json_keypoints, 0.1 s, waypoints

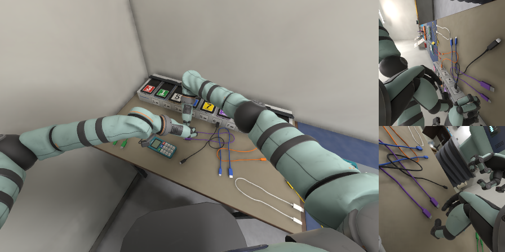R 525 -63 802, 3 10 -99, -96 28 0, 13, tips 14 21 90, 14 58 91, 5 36 62. L 445 -58 895, 63 -36 -69, 50 87 0, 11, tips 15 -23 90, 14 -57 91, 5 -36 63. Base. Head -9 46. Camera 154 -12 1329, 57 -10 -82, -15 -99 2
{"right": {"points": [521.3, -75.5, 921.6, 540.6, -68.1, 802.2, 508.7, -58.8, 802.3], "thumb": [14.2, 21.2, 90.4], "index": [14.1, 57.9, 91.5], "middle": [5.5, 36.3, 62.1]}, "left": {"points": [369.7, -15.6, 978.3, 452.5, -44.7, 895.0, 437.0, -72.0, 895.0], "thumb": [14.7, -22.6, 89.9], "index": [14.4, -57.0, 91.2], "middle": [5.5, -36.3, 62.5]}, "base": [0.0, 0.0, 0.000], "head": [-0.149, 0.798]}

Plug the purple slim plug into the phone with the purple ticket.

{"right": {"points": [521.1, -75.1, 921.7, 540.8, -68.0, 802.3, 507.8, -58.4, 802.4], "thumb": [14.2, 20.8, 90.5], "index": [14.7, 58.0, 91.3], "middle": [5.5, 36.3, 62.2]}, "left": {"points": [370.3, -15.4, 978.5, 452.6, -45.2, 894.8, 437.0, -72.5, 895.1], "thumb": [14.7, -22.4, 90.0], "index": [14.4, -57.1, 91.3], "middle": [5.5, -36.3, 62.9]}, "base": [-0.3, -0.5, 0.000], "head": [-0.149, 0.793]}
